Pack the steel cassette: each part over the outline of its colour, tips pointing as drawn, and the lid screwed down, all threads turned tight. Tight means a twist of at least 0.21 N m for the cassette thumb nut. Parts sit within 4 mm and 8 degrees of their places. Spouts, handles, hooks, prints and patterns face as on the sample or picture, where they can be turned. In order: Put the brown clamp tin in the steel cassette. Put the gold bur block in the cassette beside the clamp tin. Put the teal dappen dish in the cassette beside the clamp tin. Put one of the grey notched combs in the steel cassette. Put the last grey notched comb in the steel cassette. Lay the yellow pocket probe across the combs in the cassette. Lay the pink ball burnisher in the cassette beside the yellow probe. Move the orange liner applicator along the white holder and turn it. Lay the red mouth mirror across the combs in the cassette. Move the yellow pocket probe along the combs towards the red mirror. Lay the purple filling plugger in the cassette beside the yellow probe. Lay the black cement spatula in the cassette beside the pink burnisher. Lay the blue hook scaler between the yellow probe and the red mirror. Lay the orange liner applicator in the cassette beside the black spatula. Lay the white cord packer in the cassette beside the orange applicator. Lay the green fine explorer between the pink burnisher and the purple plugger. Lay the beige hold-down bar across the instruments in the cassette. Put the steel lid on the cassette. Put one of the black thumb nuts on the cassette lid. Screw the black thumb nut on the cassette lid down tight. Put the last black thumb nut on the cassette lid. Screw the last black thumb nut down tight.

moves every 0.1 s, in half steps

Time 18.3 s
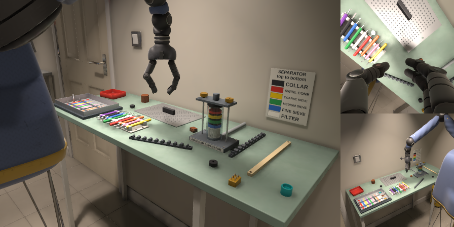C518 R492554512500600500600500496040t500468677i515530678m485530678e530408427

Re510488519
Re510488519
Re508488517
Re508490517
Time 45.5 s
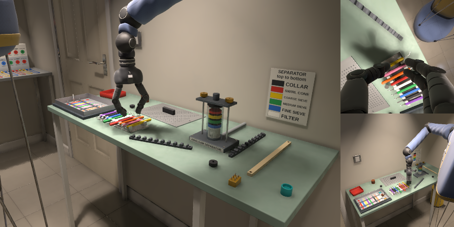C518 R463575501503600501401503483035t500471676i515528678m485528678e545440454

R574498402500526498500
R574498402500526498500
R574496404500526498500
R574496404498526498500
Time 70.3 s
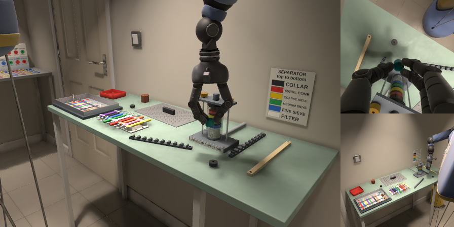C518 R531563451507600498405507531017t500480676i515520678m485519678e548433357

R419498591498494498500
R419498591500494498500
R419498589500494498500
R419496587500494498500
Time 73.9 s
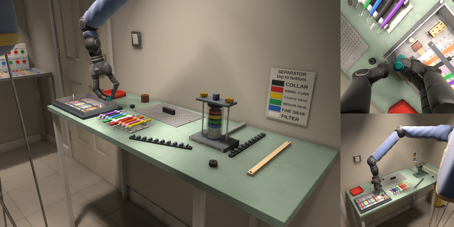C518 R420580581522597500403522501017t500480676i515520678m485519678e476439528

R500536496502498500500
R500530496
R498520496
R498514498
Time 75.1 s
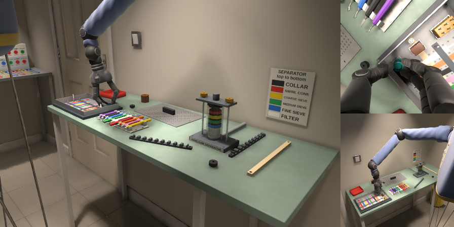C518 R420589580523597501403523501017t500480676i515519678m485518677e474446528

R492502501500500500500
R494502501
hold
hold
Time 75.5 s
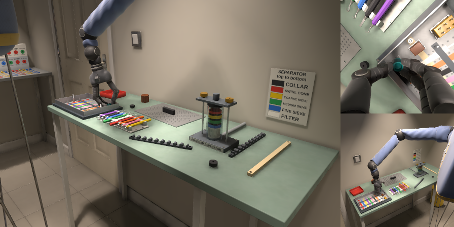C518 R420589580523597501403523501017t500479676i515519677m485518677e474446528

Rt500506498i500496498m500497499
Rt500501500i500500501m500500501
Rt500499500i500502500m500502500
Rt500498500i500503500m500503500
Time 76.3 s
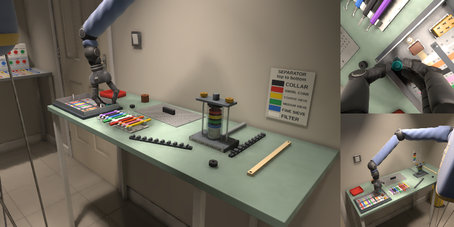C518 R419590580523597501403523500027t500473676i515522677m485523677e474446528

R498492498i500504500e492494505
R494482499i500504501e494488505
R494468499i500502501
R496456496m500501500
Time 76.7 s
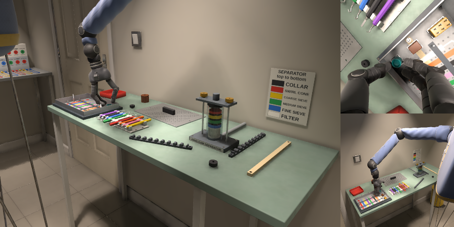C518 R419585580523597501403523500029t500473676i515526678m485523677e474443529

R503450490498500504500m500502500
R512450479499500510500m500502501
R526464461500500518500t500500501
R535484448499500526500
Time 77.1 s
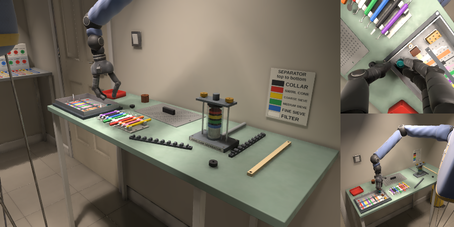C518 R422577575513599501401513500030t500473677i515526678m485525678e486438523

R537498448499500526500
R526500461500500520500e575506446
R512500479499500512500
hold
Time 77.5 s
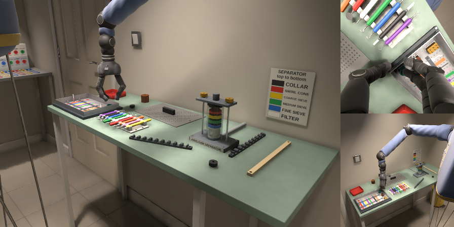C518 R427577568501600501400501500030t500473677i515526678m485525678e502438512

R496498498
hold
hold
hold
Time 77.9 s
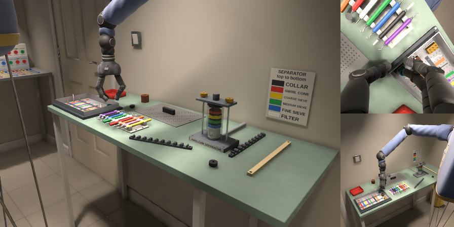C518 R427577568501600500400501500030t500473677i515526678m485525678e502438511

hold
R497498494
R497498494
hold
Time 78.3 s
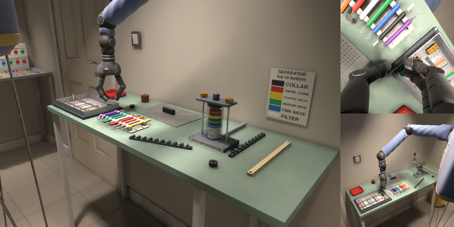C518 R427578567501600500400501500030t500473677i515526678m485525678e503438511

hold
Rt500498501i500502501m500503501
Rt500483505i500517505m500517505
Rt500460506i500539505m500540505
Rt500447501i500549501m500549501
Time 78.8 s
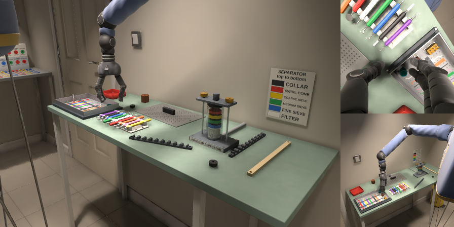C518 R427578567501600500400501500085t500445684i515552684m485553684e503438511

Rt500454495i500543496m500543496
Ri500527495m500528495
Rt500488495i500516496m500515496
hold
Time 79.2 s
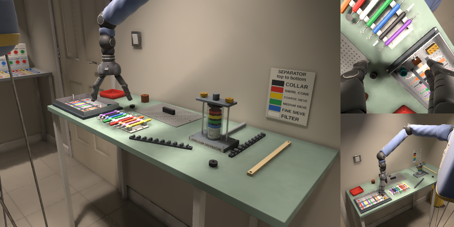C518 R427578567501600500400501500152t500409677i515589679m485589679e503438511

hold
R508498483500496500500t500507499i500493499m500494499
R518498466500490500500t500513500i500488499m500489499
R532498446500482500500t500512500i500489499m500490499
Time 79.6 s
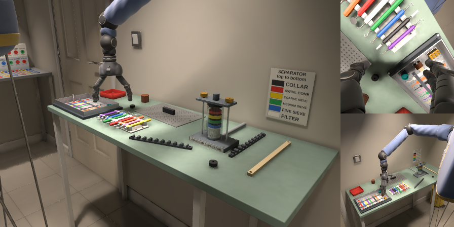C518 R430578563501600500400501495140t500418677i515580678m485580678e506438509

R543500433500478500500t500510500i500489500m500489500
R550500424500476500500t500507500i500488500m500488500e557488448
R548500422500474500500t500506500i500488500m500488500
R546500425500474500500t500505500i500488500m500489500
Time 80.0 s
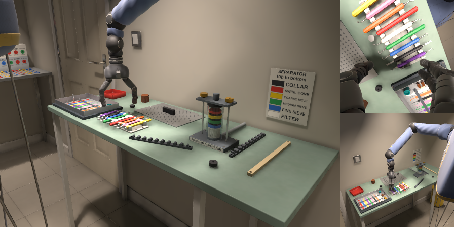C518 R441578547500600501403501476116t500428677i515566678m485567678e517436498

R548502424500474500500t500506500i500488500m500488500
R550500424500474500500t500507500i500488500m500488500
R550502422498474500500t500508500i500488500m500488500e550494436
R548502424498474500500t500509500i500488498m500488499e549492434
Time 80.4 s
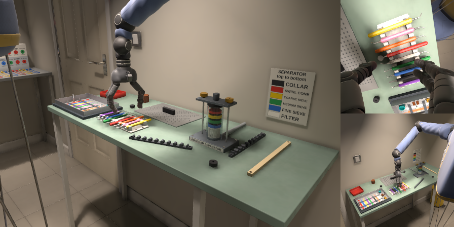C518 R452579531500600501409500458093t500436677i515552678m485552678e528435485

R548500424498474500500t500509500i500488492m500488493
R548498424500474500500t500510500i500488487m500488488e555520408
R548502422500474500500t500510500i500488485m500487484
R550502422500476500500t500509498i500489490m500489489
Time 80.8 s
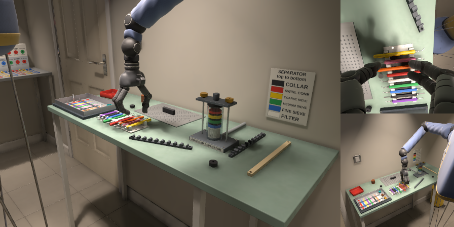C518 R463580515500600501420500441064t500448677i515534663m485535663e539437466

R548500424500474500500t500511490i500490495m500490494
R548502424500474500500t500512485i500492498m500492498e538508403
R548502424500474500500t500512485e537514393
R548500422500474500500t500511491i500497500e535510390
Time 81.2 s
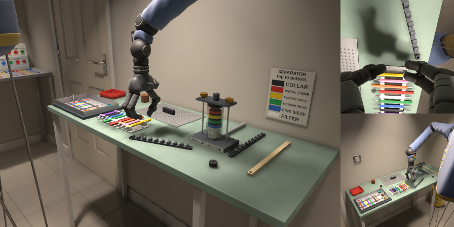C518 R474581499499600501433500426039t500464661i515526660m485526660e548438446

R550500424500474498500t500508496
R548502424500476498500t500506499m500499500
R548500424500476500500t500505500
R548500426500474500500t500499500i500499500m500498500
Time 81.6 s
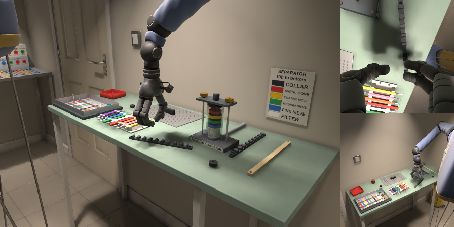C518 R485582482500600501448500415030t500472659i515525660m485525660e553437423

R543500431500476500500t500502500m500499500
R532500446500482500500t500502500
R522500463500488500500m500501500
R510498483i500501500
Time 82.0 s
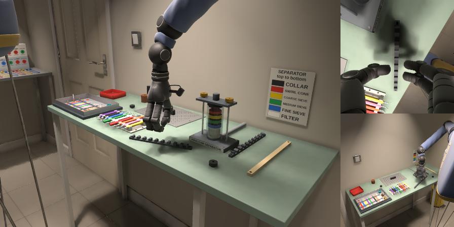C518 R492582472499600501459500409028t500474659i515524660m485524660e555436406

hold
hold
R498498498
R498500498
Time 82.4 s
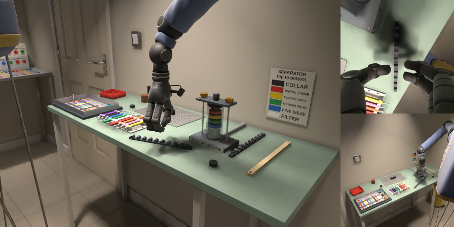C518 R492582472499600501459500409029t500474659i515525660m485525660e555436406

R496512498500498498500
R494528503
R493544507
R489552507498498500500
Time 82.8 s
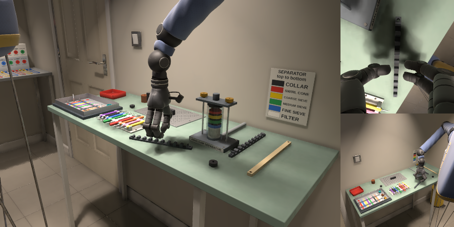C518 R491590473500600500460500408029t500474659i515525660m485525660e555438411

R492544503
R494530501
R496520498
R498516496
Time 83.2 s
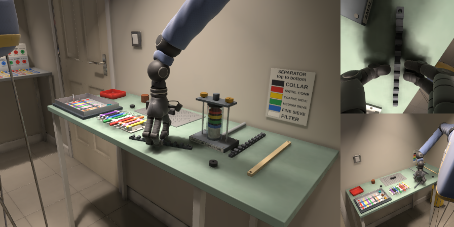C518 R491597474500600499461499408029t500474659i515525660m485525660e554441418

R498508498
hold
R498498498
Rt500505500i500495500m500495500
hold
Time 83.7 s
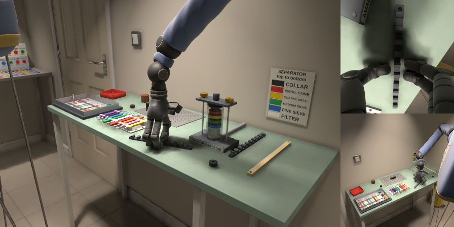C518 R491598474500600500461500408027t500475658i515524660m485524660e554442418

Ri500495500m500495500
Rt500503500i500495500m500495500
Ri500495500m500495500
Rt500503500i500495500m500495500
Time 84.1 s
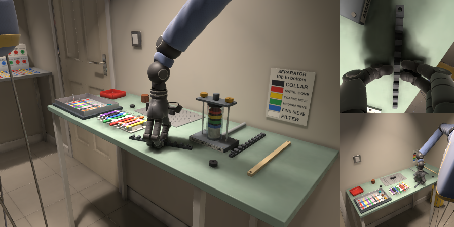C518 R491598474500600500461500408015t500480658i515517660m485517660e554442418

Rt500503500i500495500m500495500
Rt500504500i500495500m500495500
Rt500499500i500499500m500499500
Rt500503498i500498498m500498498
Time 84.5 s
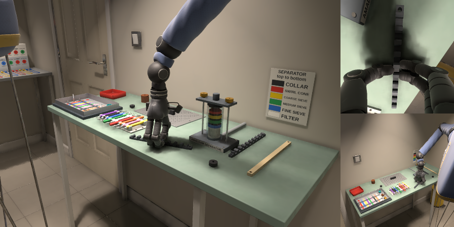C518 R491598474500600500461500408010t500481659i515514661m485514661e554442418

Rt500506496i500495497m500495497
Rt500509495i500493496m500493496
Rm500494497
Rt500509496i500493497m500493497
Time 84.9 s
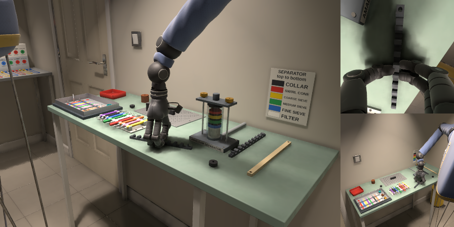C518 R491598474500600499461500408008t500482658i515513659m485513659e554442418

hold
hold
R498486500
R496474500
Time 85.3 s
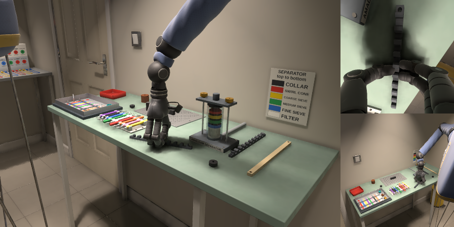C518 R491597474500600499461500408007t500483658i515513660m485513660e554441418

R491464507
R482458518
R466446538502502498500
R450436556502504498500
